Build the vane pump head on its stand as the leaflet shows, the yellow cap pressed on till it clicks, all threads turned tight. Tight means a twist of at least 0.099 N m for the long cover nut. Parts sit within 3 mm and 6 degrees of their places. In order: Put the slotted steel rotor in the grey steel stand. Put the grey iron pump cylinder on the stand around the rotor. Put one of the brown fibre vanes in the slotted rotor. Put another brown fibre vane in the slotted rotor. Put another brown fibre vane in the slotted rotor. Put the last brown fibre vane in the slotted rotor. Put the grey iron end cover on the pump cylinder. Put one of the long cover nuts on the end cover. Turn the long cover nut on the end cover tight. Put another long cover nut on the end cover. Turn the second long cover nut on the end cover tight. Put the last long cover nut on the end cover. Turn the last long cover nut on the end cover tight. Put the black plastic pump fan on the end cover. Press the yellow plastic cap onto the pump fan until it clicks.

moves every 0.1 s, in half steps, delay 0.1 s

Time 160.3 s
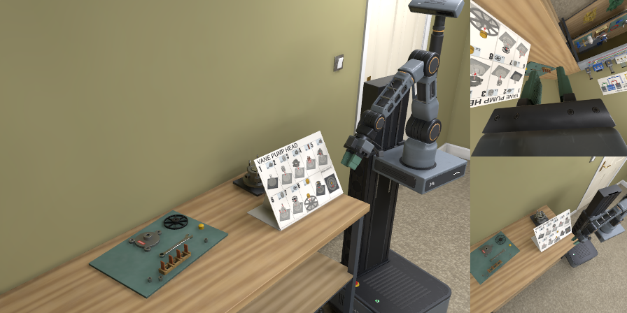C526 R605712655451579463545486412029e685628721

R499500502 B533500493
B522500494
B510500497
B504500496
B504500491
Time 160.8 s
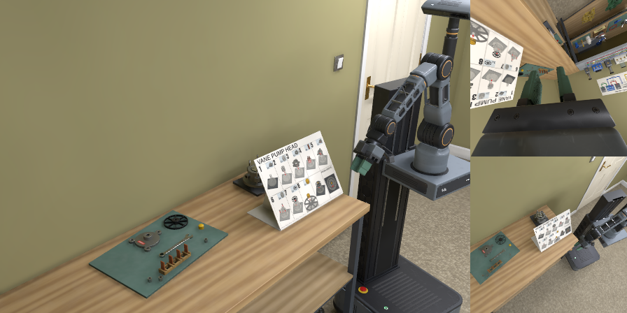C526 R610712646451579464543486411029e692628708

B508500482
B512500474
B516499466
R499500502 B520499458
B524499452
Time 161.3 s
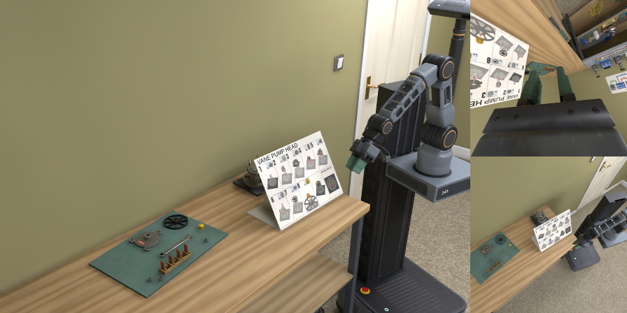C526 R605712650448579468535486407029e693628704

B527499447
B529498440
B532498434
B535498431
B537497428
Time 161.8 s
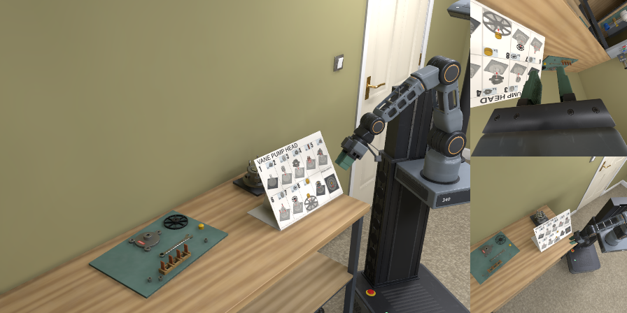C526 R596712659442579480514485402029e694628693

R498500499 B538497422
B540497420
B541497420
B541497418
B541497417
